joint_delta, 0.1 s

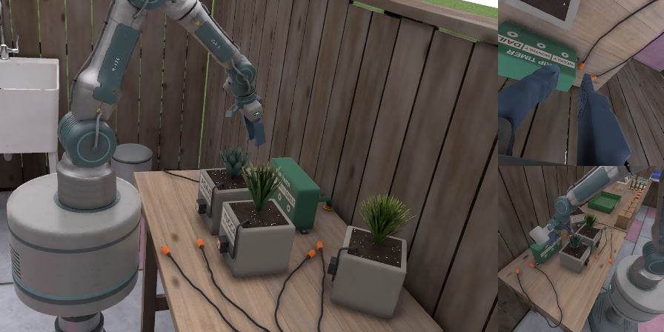R joints 2 14 118 14 25 -8, 573 11 1062, 40 9 -91, 7 99 13, 33. Torso joints 198. Base. Camera -329 -1190 1646, 54 73 -42, 83 -55 12

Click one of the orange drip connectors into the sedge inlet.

R570552462534561412500 B500500500
